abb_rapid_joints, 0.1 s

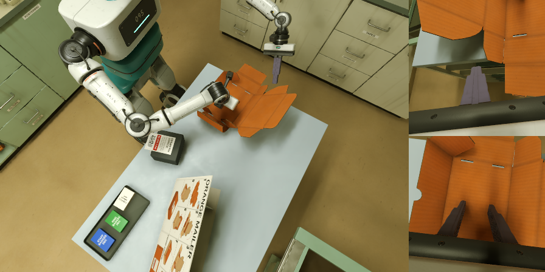R joints 67 20 -73 79 -101 72 -28, 525 17 18, 6 42 -91, 99 -14 0, 50. L joints 77 37 -87 51 -58 55 -92, 674 213 45, 32 -58 -75, -94 -9 -33, 0. Torso joints 322. Base. Camera 681 -493 955, -18 31 -93, 88 47 -1
T_ROB_R: MoveAbsJ [67.3,19.6,-73.0,79.3,-101.3,72.2,-27.7], vmax, fine, tool0;
T_ROB_R: g_MoveTo 50.1;
T_ROB_L: MoveAbsJ [77.3,37.3,-87.2,50.5,-57.7,55.4,-92.3], vmax, fine, tool0;
T_ROB_L: g_MoveTo 0.0;
Set_torso [321.7];
Set_base [0.0,0.0,0.0];

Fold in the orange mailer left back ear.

T_ROB_R: MoveAbsJ [65.9,18.8,-74.3,77.4,-102.5,70.8,-28.6], vmax, fine, tool0;
T_ROB_L: MoveAbsJ [75.9,29.0,-87.0,42.0,-58.1,54.3,-93.4], vmax, fine, tool0;
Set_torso [320.3];
Set_base [-0.1,0.0,0.0];
